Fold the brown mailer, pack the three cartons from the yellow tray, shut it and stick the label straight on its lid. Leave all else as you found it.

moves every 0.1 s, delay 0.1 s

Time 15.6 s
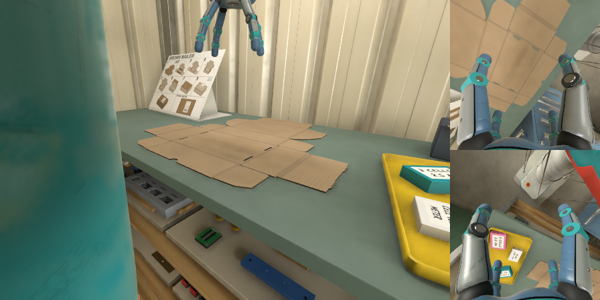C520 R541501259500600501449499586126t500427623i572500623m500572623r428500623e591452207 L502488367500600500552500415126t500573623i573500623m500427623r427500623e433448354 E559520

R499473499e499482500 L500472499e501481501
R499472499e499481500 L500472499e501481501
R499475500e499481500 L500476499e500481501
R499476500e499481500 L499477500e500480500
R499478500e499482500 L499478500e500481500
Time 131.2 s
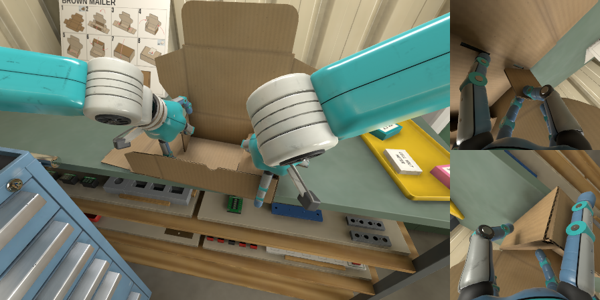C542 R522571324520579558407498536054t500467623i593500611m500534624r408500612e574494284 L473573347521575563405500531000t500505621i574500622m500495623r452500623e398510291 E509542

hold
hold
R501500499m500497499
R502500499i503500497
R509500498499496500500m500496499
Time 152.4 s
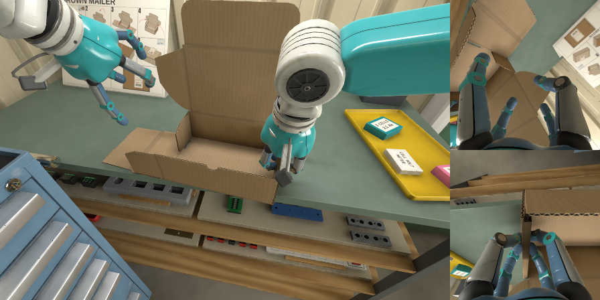C542 R528572323507596527450480584011t500489623i513500623m500513623r489500622e587501278 L457540341522573565405500531042t500528623i575500622m500472623r452500623e377489288 E509542

R529499500500492500500e526491495
R530499500500492500500
R529498500500491500500
R529499500500491500500
R529499500500492500500
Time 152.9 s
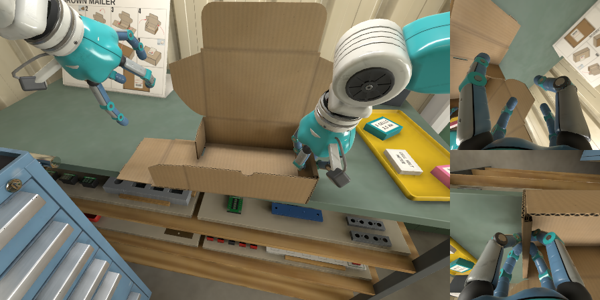C542 R543572324503596528438480576011t500489623i513500623m500513623r489500622e600497274 L457540341521573565405500531042t500528623i575500622m500472623r452500623e377489288 E509542

R527499500500493500500
R516499500500495500500
R506500500
hold
hold
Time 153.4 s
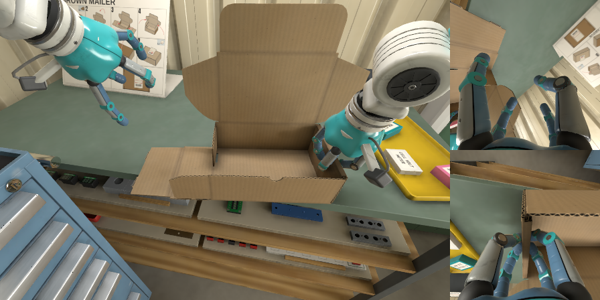C542 R551572324501596528432480571011t500489623i513500623m500513623r489500622e606496271 L457540341521573565405500531042t500528623i575500622m500472623r452500623e377489288 E509542

hold
E492498
E470494
E444488
E428485
E435486
hold
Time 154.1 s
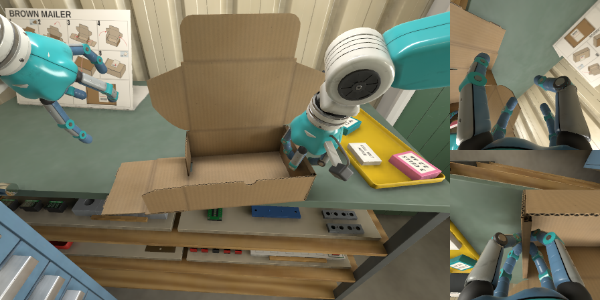C539 R525574334494596527417480552011t500489623i513500623m500513623r489500622e592497296 L430541326504573568400500506042t500528623i575500622m500472623r452500623e366490254 E494539

Ri477499485m501479487r520499487
Ri477499485m501479487r520499487
Ri477499485m501479487r520499487
Ri477499485m501479487r520499487
Ri477499485m501479487r520499487
Ri477499485m501479487r520499487
Rt500510495i485499492m501487493r513499493
Rt500502499i497500499m500498499r502500499
Rt500499500i501500500m500501500r499500500
Rt500498500i502500500m500502500r498500500
Rt500497499i503500499m500503499r497500499
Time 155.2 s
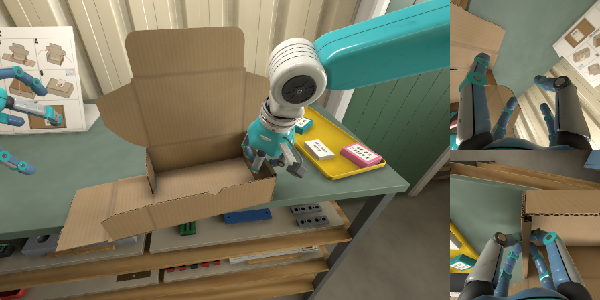C538 R518574335492596526413480546015t500487623i516500623m500515623r486500623e587497303 L423541321500573568400500499042t500528623i575500622m500472623r452500623e365490245 E490538

R500499499t500493500i506500500m500506500r494500500
Rt500483500i516500500m500516500r484500500
Rt500477500i523500499m500523500r477500500
Rt500476500i525500500m500525500r474500500
Ri516500500m500516500r482500500
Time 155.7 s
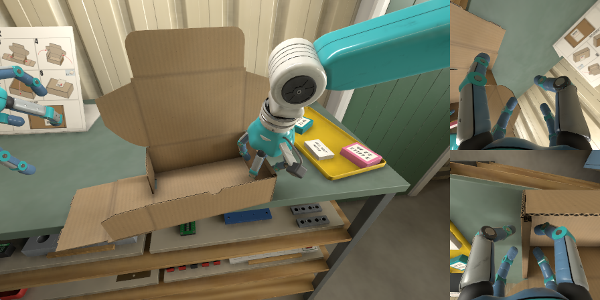C538 R518574335492596526413480546066t500460623i540500623m500540623r462500623e587497303 L424541321500573568400500499042t500528623i575500622m500472623r452500623e365490245 E490538

hold
hold
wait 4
R500497499 L500497499
R500491499e502504495 L500491499e501500497
R499483499e503504490 L500482499e502496495
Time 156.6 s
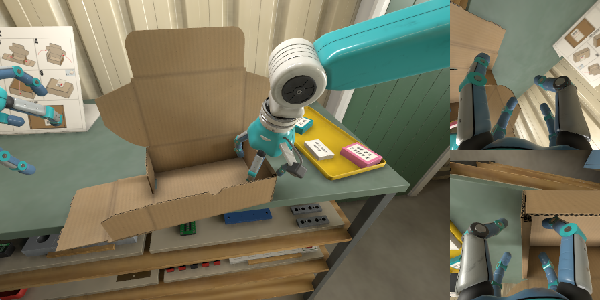C538 R518573335492596526413480546076t500455623i544500623m500544623r456500623e588498302 L423541321500573568400500499042t500528623i575500622m500472623r452500623e365490245 E490538

R500476499e503500489 L501476499e502491495
R500473499e502497490 L501474499e502488496
R500475499e502496490 L500475499e502488497
R500479499e500497490 L500478500e502489496
R500486499e499501490 L501486499e503494496
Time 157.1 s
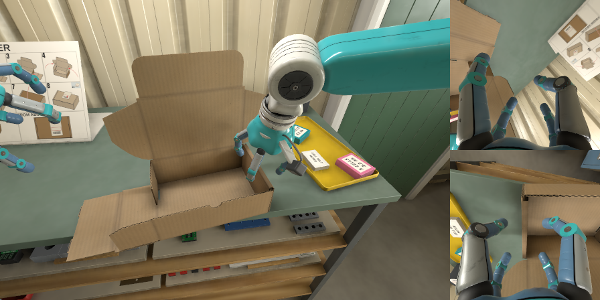C538 R518573335492596526413480546076t500455623i544500623m500544623r456500623e589508296 L423540321500573568400500499042t500528623i575500622m500472623r452500623e366496243 E490538

Re498506492 Le502501497
L500499499
hold
R500498500
hold
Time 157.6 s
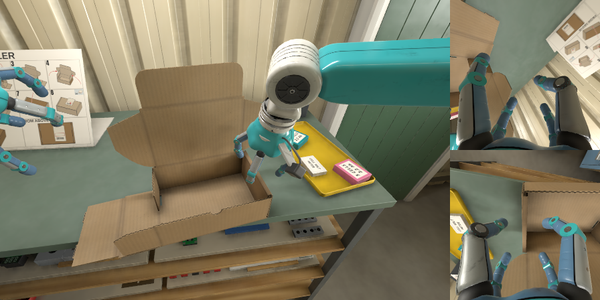C538 R518574335492596526413480546076t500455623i544500623m500544623r456500623e589513294 L423542321500573568400500499042t500528623i575500622m500472623r452500623e367499242 E490538

R500499498 L500498498
R501499496 L501498496 B502500500
R501499494 L501498494 B505500500
R502498492 L501499492 B508500500
R502498490 L501499490 B510500500
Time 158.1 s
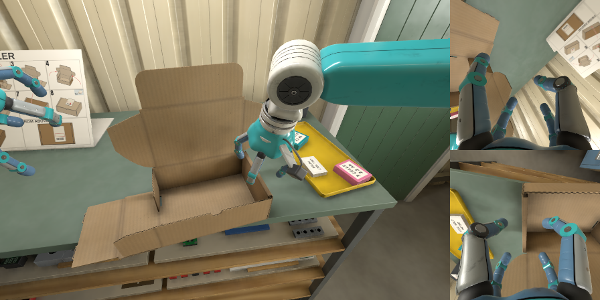C538 R518574333492596526413480546076t500455623i544500623m500544623r456500623e590513295 L424541319499573568400500499042t500528623i575500622m500472623r452500623e366499242 E490538

R502499488 L502499487 B512500499
R503499485 L503499486 B513500499
R503499484 L503499485 B514500499
R503499484 L503499484 B515500499
R503498485 L503498485 B515500499
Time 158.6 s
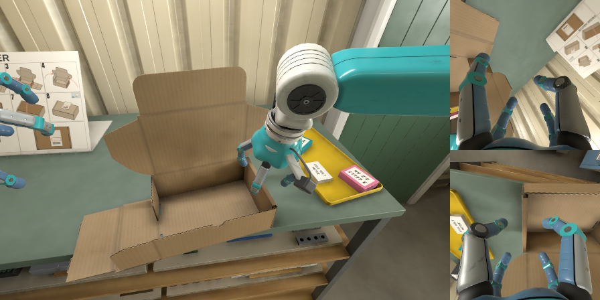C538 R519574326492596527413480546076t500455623i544500623m500544623r456500623e593514293 L425542312500573568400500499042t500528623i575500622m500472623r452500623e364500238 E490538

R503498485 L503498486 B515500498
R503499485 L503499486 B514500498
R503499488 L503499487 B512500498
R502498490 L502498489 B510500499
R501498491 L501498491 B507500499
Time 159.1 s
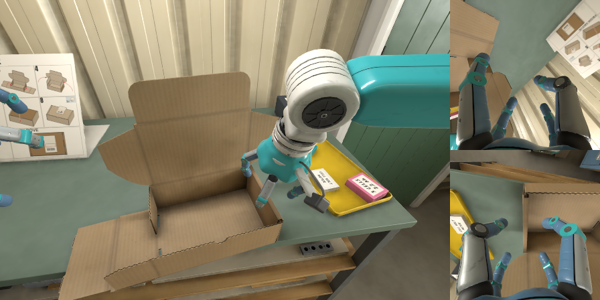C538 R521574319492596527413480546076t500455623i544500623m500544623r456500623e595516290 L426541305499573568400500499042t500528623i575500622m500472623r452500623e364500235 E490538

R500499494 L500499494 B505500500
L500499496
R499498499
hold
R500498499
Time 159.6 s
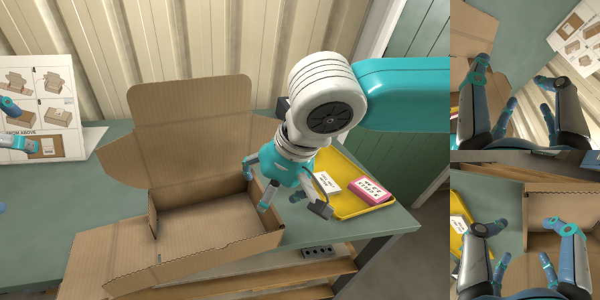C538 R521574318492596526413480546076t500455623i544500623m500544623r456500623e596516289 L426542304499573568400500499042t500528623i575500622m500472623r452500623e363501234 E490538

hold
hold
E501508
E507529
E513552
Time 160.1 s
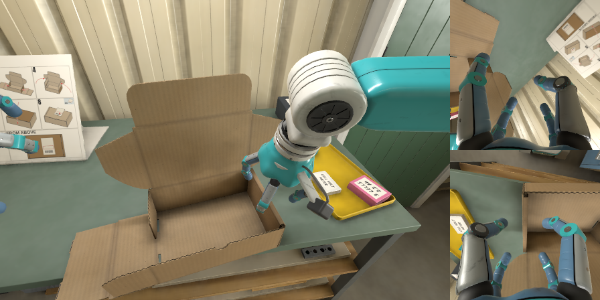C540 R521573318492596527414480546076t500455623i544500623m500544623r456500623e596515289 L427541304500573568400500500042t500528623i575500622m500472623r452500623e363500235 E491540

E516562
E513550
hold
hold
hold
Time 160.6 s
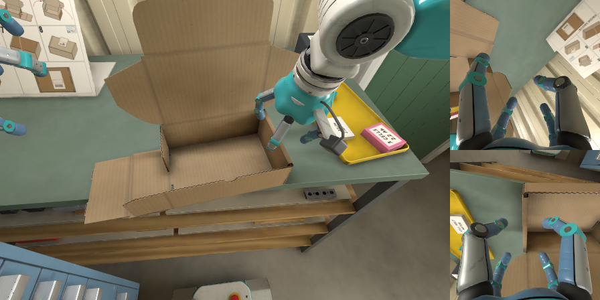C553 R527569319494596527416480551076t500455623i544500623m500544623r456500623e599511286 L432536311504573568400500506042t500528623i575500622m500472623r452500623e364495246 E494554

hold
hold
hold
Li503500499r494500501
Li512500494r478500499
Lt500502500i514500492m500498500r468500495
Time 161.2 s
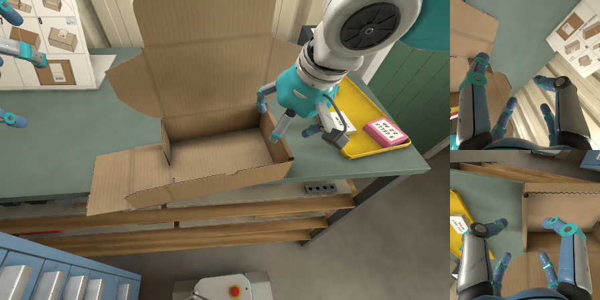C554 R527569319494596527417480551076t500455623i544500623m500544623r456500623e599511286 L432536311504573568400500506042t500528623i579500621m500472623r445500624e364495246 E494554

Lt500510500i512500492m500490500r472500493
Lt500518500i510500493m500482500r477500490
Lt500524500i508500494m500476500r482500489
Lt500526500m500473500r487500492
Lt500527499i502500498m500472499
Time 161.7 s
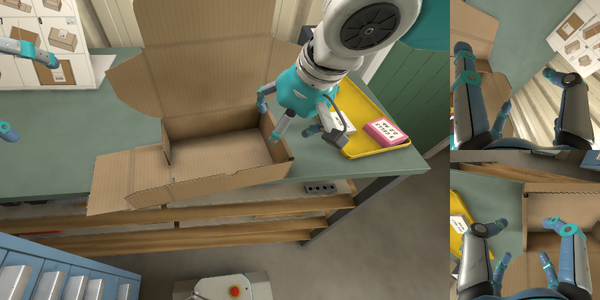C554 R527569319494596527417480551076t500455623i544500623m500544623r456500623e599511286 L432536311504573568400500506092t500554624i595500610m500448624r408500611e364495246 E494554

Lt500518500i502500498m500482500r497500497
Lt500508500m500490500r499500499
Lt500503500i503500497m500495500
Lt500502499r497500497
Li503500497
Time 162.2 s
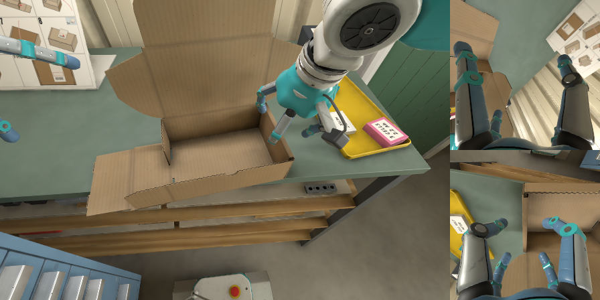C554 R527569319494596527417480551076t500455623i544500623m500544623r456500623e599511286 L432536311504573568400500506126t500573623i594500611m500427624r406500610e364495246 E494554

Lt500500499i502500498e499492504
L500499499t500499500r498500498e497480510
Le497473514
Li502500498e498473514
Le500473514
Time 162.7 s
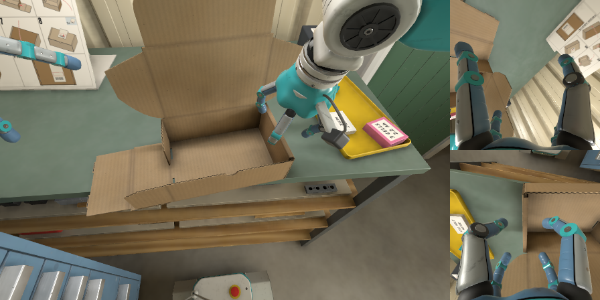C554 R527569319494596527417480551076t500455623i544500623m500544623r456500623e599511285 L432536311504573568400500506126t500572623i593500611m500427624r406500611e363486251 E494554

L499499499e502473514
Li502500498r498500498e502474513
Le504476513
L499498499i502500498e506476513
L499498499500500501500i504500496r498500498e504484509
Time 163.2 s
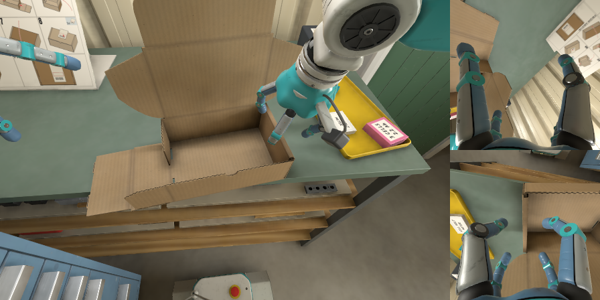C554 R527569319494596527417480551076t500455623i544500623m500544623r456500623e599511286 L432536311504573568400500506126t500572623i592500612m500427624r407500612e364472258 E494554

Le502494504
hold
Lr498500498
Lr496500496
L501500498t500497500m500504499
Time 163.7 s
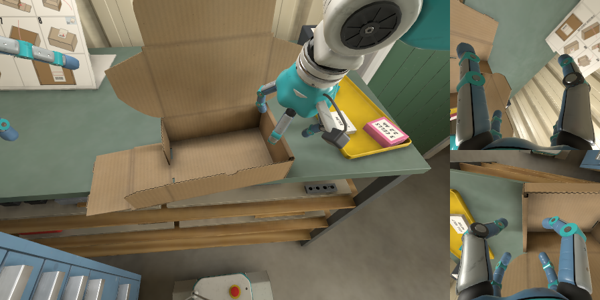C554 R527569319494596527417480551076t500455623i544500623m500544623r456500623e599511286 L432536311504573568400500506126t500572623i592500612m500427624r409500613e365470259 E494554

R497499499499500500500 L505504493499499496500t500487500m500512499
R493500498497500500500 L509510487498499493500m500511499
R491501498497500500500 L511512484497498491500t500490500m500511500
R492501499497500499500 L512513483497498491500t500494500m500512500
R492501499497500499500 L512513484498498491500t500495500m500512500
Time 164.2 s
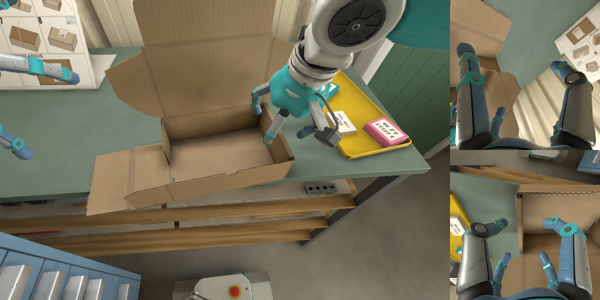C554 R524569319495597523416483552076t500455623i544500623m500544623r456500623e596511287 L436541305511575566401512503101t500558623i592500612m500443623r408500612e365476258 E494554

R492500498496500500500 L512513484498498491500t500495500m500511500
R491500498496500500500 L512513484498498490500t500494500m500512500
R491501498497500500500 L512513483498498490500t500493500m500512500
R492501499497500500500 L512512484498498491500t500492500m500512500
R492501498497500500500 L512512484497498491500t500492500m500507500
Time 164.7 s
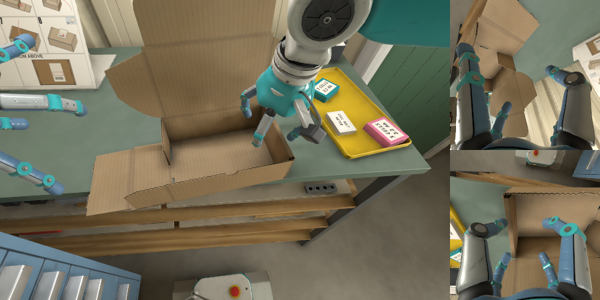C554 R519571318495599516416487553076t500455623i544500623m500544623r456500623e591512288 L443550296522574563405530498070t500546623i592500612m500462623r408500612e364486254 E494554

R492501499497500499500 L512513484497498491500t500492500m500505500
R492501498497500499500 L512514483498499491500t500490500m500504500
R492500498497500500500 L511513483498499491500t500498500m500505499e501516489
R492500498496500500500 L512513484498498491500t500490498i502500498m500518495r498500498e501516490
R491501499496500500500 L512513484497498491500t500495500i504500496m500501500r496500496e502517489
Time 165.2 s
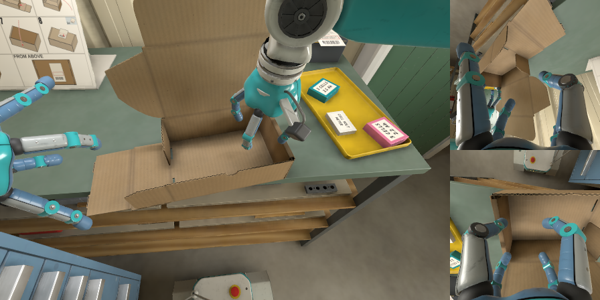C554 R514572317495599510416491554076t500455623i544500623m500544623r456500623e586513290 L449557289531573561410544494053t500537623i592500612m500471622r408500612e365495248 E494554

R492501499497500500500 L512513484497498491500t500490498i503500497m500510497r497500497e502518487
R491500499497500500500 L512513484498498490500t500499501i505500496m500492502r495500496e502517486
R492500498497500499500 L512513484498498490500
R492501498497500499500 L511513483497498491500t500503501
R492501499497500500500 L512513484498498491500
